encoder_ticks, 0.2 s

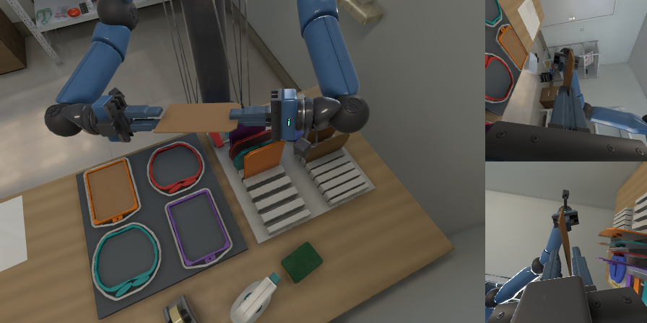R joints 31 9 76 96 -101 -23, 507 -219 299, 35 93 11, 34 -1 -94, 20. L joints -7 41 38 81 -102 149, 567 -59 318, -35 -93 -12, -34 1 94, 1. Torso joints 828. Base. Camera 901 -142 741, -47 14 -87, 29 96 0
2402,2154,2908,3135,896,1789,20,1971,2511,2484,2965,883,3739,1,828,0,0,2048

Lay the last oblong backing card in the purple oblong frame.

2389,2149,2914,3139,913,1792,20,1970,2511,2485,2965,884,3740,0,828,0,0,2048
